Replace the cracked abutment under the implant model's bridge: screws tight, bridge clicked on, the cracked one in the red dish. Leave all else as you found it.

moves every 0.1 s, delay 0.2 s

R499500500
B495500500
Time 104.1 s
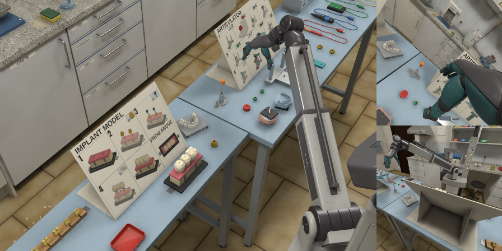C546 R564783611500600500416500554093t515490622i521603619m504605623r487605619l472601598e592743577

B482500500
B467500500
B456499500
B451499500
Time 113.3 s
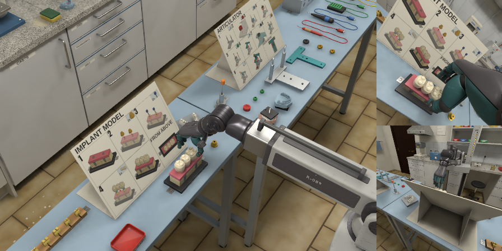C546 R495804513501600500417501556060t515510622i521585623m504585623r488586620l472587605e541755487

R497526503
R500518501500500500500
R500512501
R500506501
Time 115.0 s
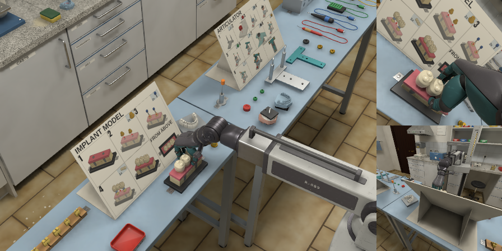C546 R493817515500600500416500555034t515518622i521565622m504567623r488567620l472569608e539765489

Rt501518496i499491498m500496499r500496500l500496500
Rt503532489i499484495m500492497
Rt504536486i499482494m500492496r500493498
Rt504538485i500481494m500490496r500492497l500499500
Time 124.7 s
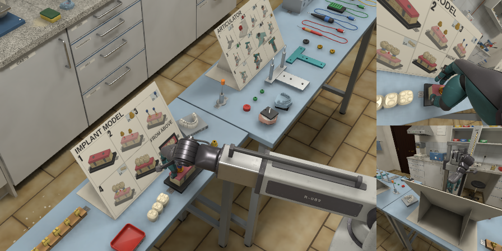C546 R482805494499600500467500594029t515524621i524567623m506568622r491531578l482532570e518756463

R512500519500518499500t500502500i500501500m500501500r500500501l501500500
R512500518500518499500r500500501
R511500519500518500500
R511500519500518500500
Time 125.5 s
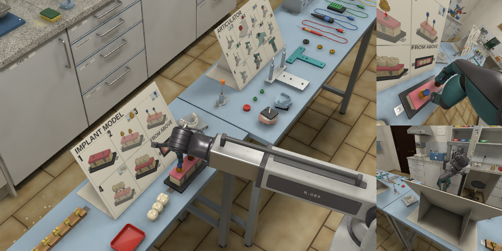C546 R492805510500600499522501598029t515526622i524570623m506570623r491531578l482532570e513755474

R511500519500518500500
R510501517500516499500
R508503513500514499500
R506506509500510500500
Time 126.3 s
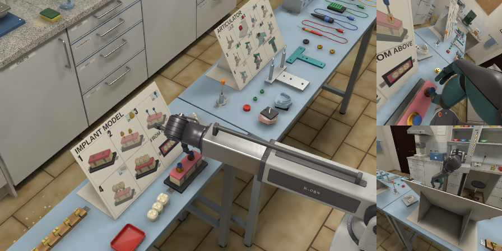C546 R499808520499600500554501584029t515526622i524570623m506570623r491531578l482532570e509758485

hold
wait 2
R500500501500521500500t500501500
R500500501500542500500t500507498i500497499m500497499r500500498
R499501501499549499500t500501500i500499500m500499500r500500499
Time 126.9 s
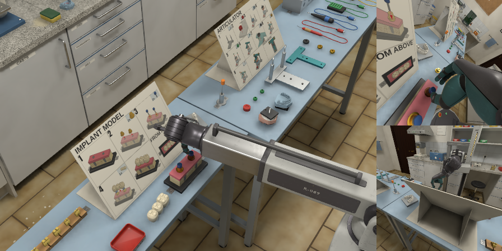C546 R499808520499600500564501577029t515526622i524570623m506570623r491531578l482532570e507758486

R500501502499543500500t500503500i500498500m500499500
R500502502500525501500t501510497i499495499m500495498r500499497l501500498
R501504502500510500500t500498500i500501500m500500501r500499500l500501501
R501509501499504499500t500495501i500502500m500501501r500500501
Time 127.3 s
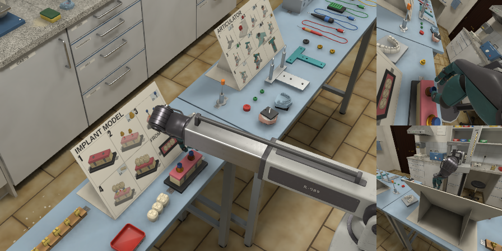C546 R499809521498600501596501529020t515532621i523566622m506567622r491531577l482532569e496758497

R500514500499503499500
R500512500
R500507501
R500503501
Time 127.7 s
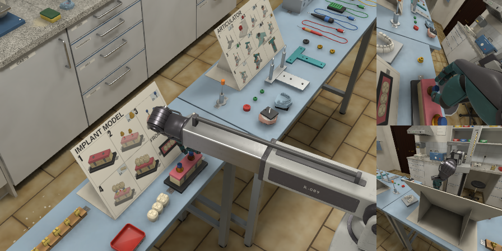C546 R499814520500600500597500524026t515527622i523568623m506568623r491531579l482533570e495762499

hold
Rt500501500i500501500m500498500
Rt500505500i500498500m500495500
Rm500495500
Rm500495500
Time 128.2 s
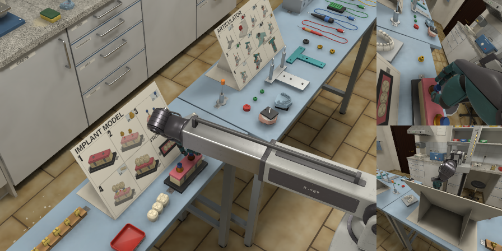C546 R499815520500600500597500525024t515529622i523568623m506566623r491531579l482533570e495763499

Rt500503500i500498500m500495500
Rt500499500i500498500m500495500
Rm500496500
Ri500498500m500500499
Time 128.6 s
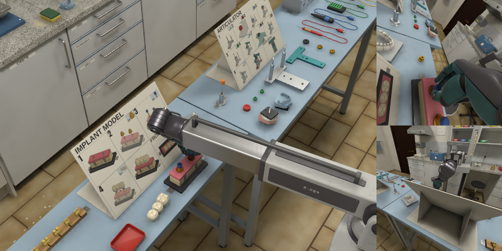C546 R499814520500600500597500525017t515530622i523565623m506560624r491531579l482533571e495763499

Ri500498500
Ri500498500
Ri500498500
Ri500497500
Rm500501500
Ri500497499
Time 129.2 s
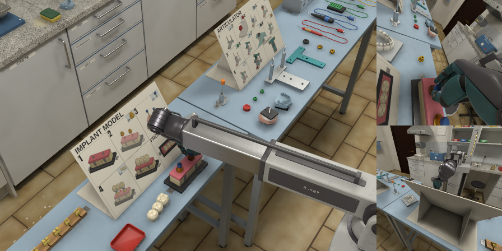C546 R499815520499600500597500525016t515530622i523562623m506561623r491531579l482533570e495763499

Ri501500500
Rt500509498i500498500m500496499r500500498l501499499
Rt500501500i500503501m500499500r500500499l501500500
Ri500499500m500499500
Rt500502500
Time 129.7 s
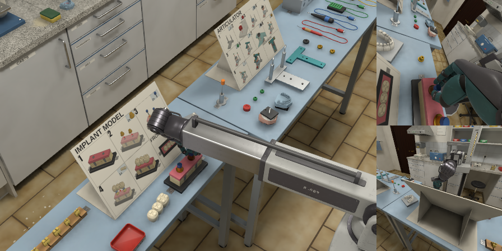C546 R499815520499600500597500525013t515532621i524559622m506561622r491531578l482532570e495763499

Rt501512497i499494499m500495498r500499497l500500499
Rt502520493i498491498m499491497r500499496l501499496
Rt502522491i498490497m499489495r500499496
R500500501500496500500t501514495i499495499m500493497r500499496l502500496
R500500500500477500500r500499496l502500496
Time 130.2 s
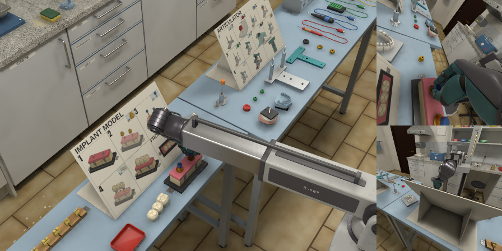C546 R499815520499600500597500525010t516534622i523557622m506560623r492531575l482532567e495763499

R501500500500457500500r500499496l501500496
R501500500500448500500t501515494r500499496l501499496
R501500501500446500500t500518492i499494498m499492496r500499496l500499496
R501500501501445500500t500520491i499493498m499491496r500499496l500500496
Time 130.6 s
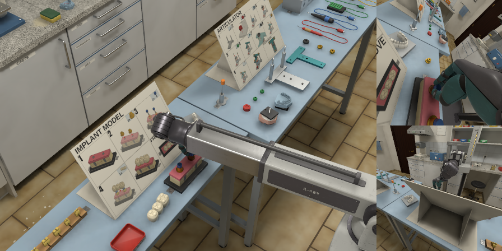C546 R499815520500600499577501563010t517534622i523557622m507560622r492529571l483531562e504763488

R502500501501444500500t500521491i499492498r500499496
R502500501501445501500r500500496
R502500502500445501500t499520491
R502500502500445501500
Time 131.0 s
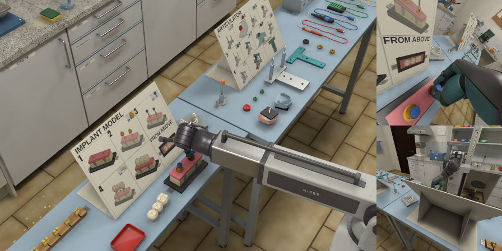C546 R498815520501600499505501600009t517534621i524556622m506559622r492528567l483531557e525763482

R502500502500445501500r500500497
R502500503500446501500
R502500503500446501500
R502499504500446502500
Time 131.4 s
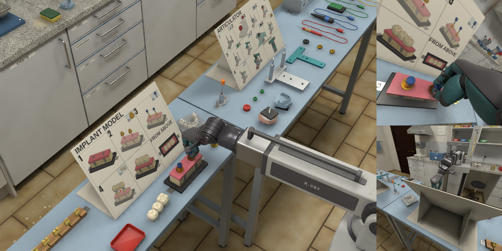C546 R498815519502600499430502571008t517535621i524556622m506559622r492528565l483531557e541763491

R502499504500445501500t498519492
R501499504499445501500
R500499504499445501500
R500499504499445501500
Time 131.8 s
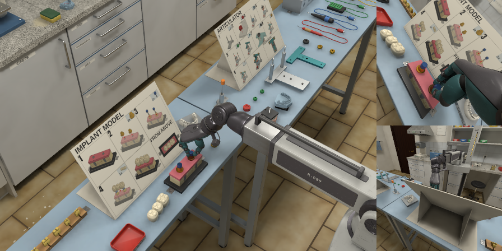C546 R499814519501600501400502497009t517535621i524557622m506560622r492528564l483531557e543763510

R500499504499445500500
R500499504499445499500
R499499504499445499500
R499499504499445499500t498518492m500489495
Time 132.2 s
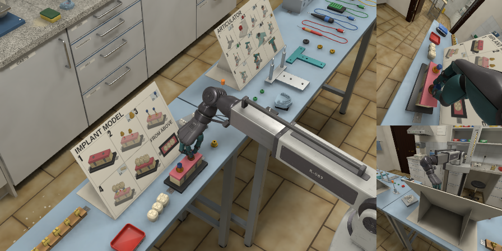C546 R499814520500600501435501424009t517535621i524557622m506560623r492528564l483531557e530763527

R499499503499449499500t498514494i498494498m500491496
R499499503499468499500t500505499i499498500m500497499r500500499
Rt501500500i500501500m499500500r500500501
R499499502t501499500r499500500
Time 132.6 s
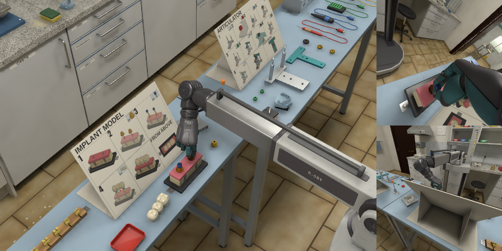C546 R499814520500600500505500400009t515535621i524557622m507562623r492528564l483531557e512763532

R499499501500500500500m500500499r500500499
Rt500499499i500501500m500500499r500500499
Rt500497500i500502501m500502500
Rt500494500i500507501m500505500r500500503l500500503
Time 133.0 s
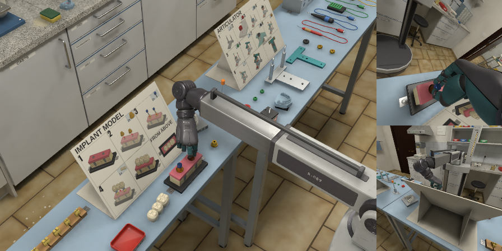C546 R499814520500600500509500400013t516534621i524559622m506564623r492528565l483531557e511763532

Rt499495501i499509501l500500505
R500500501t499498501i499507500m500502500r499502508l500501509
R500500501500504500500i499501500m500499500r499502507l500500505
R500500501500523500500r499501505l500500503
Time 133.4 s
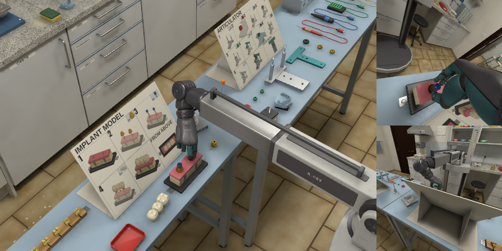C546 R499814520500600500509500400025t515528622i524568624m506568623r492529570l483531562e511763532

R501500501500543500500i500498500r500501503l500500505
R501500500500553500500r500501503
R500500500500555501500r500501503
R500500500500555501500l500501502
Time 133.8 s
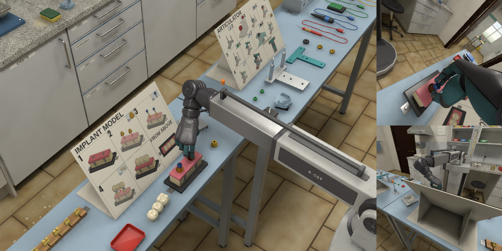C546 R499814520501600501456501410023t515529622i523566623m506567623r492531576l482531568e525763530

R501500500500555501500l500501502
R500500500500555501500
R500500500501556501500
R500500500501555501500
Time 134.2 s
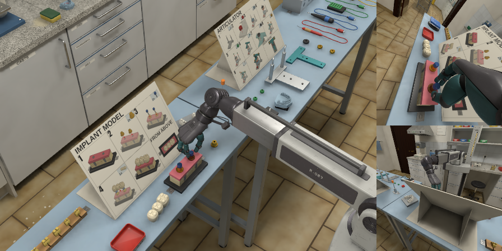C546 R499814520501600499404501471023t515529622i523566623m506567623r491531578l482532570e541763515

R500500500501555501500
R500500500501555500500
R499500500501554500500
R498500500501555500500
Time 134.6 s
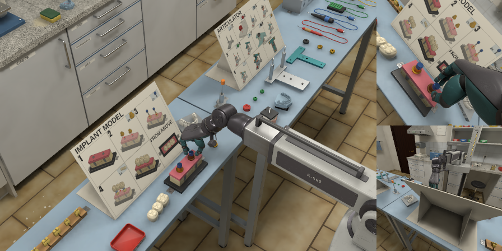C546 R499814520501600498414502551023t515529622i523566623m506567623r491531578l482532570e544763495

R498500500501555500500
R499499500502555499500
R499499501502555499500
R499500501501555499500
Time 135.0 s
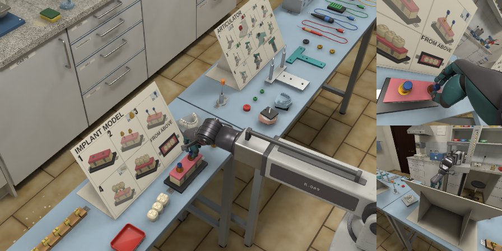C546 R499814520500600498480502598023t515529622i523566623m506567623r491531578l482532570e530763483

R499500501500555499500
R500500501500555499500
R499500501500555498500
R499500501499555498500
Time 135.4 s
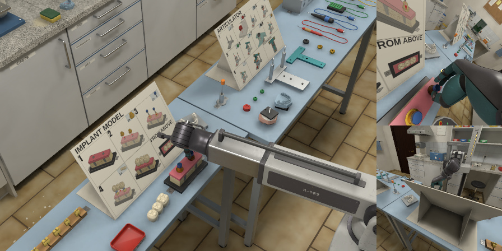C546 R499814520498600500558501581023t515529622i523566623m506567623r491531578l482532570e509763485

R499499501499551499500
R500499501499532499500
R500500501499512499500
hold
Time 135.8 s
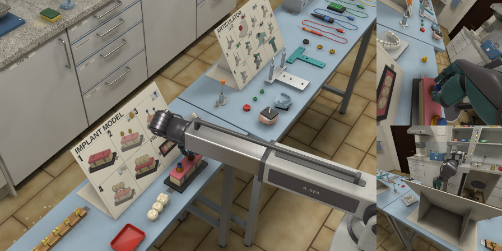C546 R499814520499600501596501526023t515529622i523566623m506567623r491531578l482532570e495763498

hold
Rt500502500i500496500m500499500
Rt500505500i500493499m500495500
Rt500505500
Rt500505500i500495499m500495500
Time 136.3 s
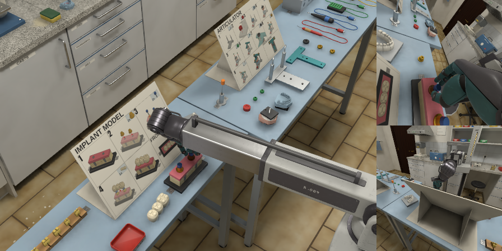C546 R499814520500600500597500524020t515530622i523564623m506566623r491531578l482532570e495763499

Rt500499500m500495500
Rt500502499i501500500m501500500
Rt501510496i499497499m500497498r500500498l500500499
Rt502519493i498492498m500493496r500499496l501499497
R500500501500496500500t503523490i498490497m499490495r500499496l502499496
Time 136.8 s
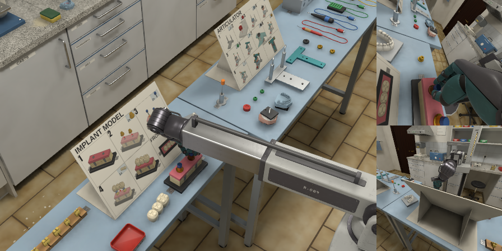C546 R499814520500600500597500524012t515533622i524558622m506561623r491531578l482532570e495763499

R501499501500477500500r500499496l502500496
R501499501500457500500i498490497m499490496r500499496l502500496
R501499501500448500500t501521491r500499496l501499496
R502499501501445500500r500499496l500499496
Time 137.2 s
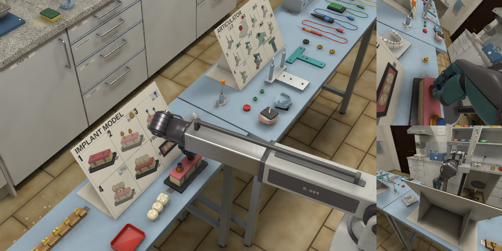C546 R498815520500600499584501555008t517535621i523557622m505559622r492530574l484531564e500763492

R502499501501445500500i499491497r500499496l500499497
R502500501501445500500r500499496l500500497
R502500501500445501500t499522491r500499496
R502499502500445501500i498492497r500499496
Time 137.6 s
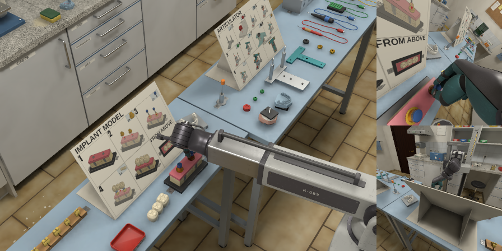C546 R498814520501600499516501599008t517534622i524556621m505558622r492529569l483530559e519763482

R502499502500445501500r500500496l500501499
R502500503500445501500
R502499503501445502500
R502499504500445502500
